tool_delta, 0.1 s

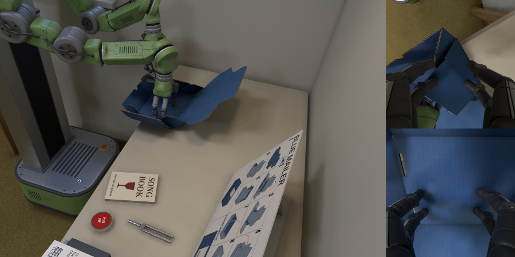R -63 785 975, 1 100 0, 29 0 96, 85, tips 18 -51 147, 18 50 147, -18 48 147, -18 -49 147. L -96 697 1133, 15 96 -23, 79 3 62, 50, tips 18 33 147, 18 -33 147, -18 -29 146, -18 33 147. Base. Camera 802, 4 67 74, 100 -6 0

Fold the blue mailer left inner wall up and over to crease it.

R503499509500501500513t500495500i500509500m500515499r500490500 L507518481498501503520t500512500i500488500m500475500r500512500 B500500500
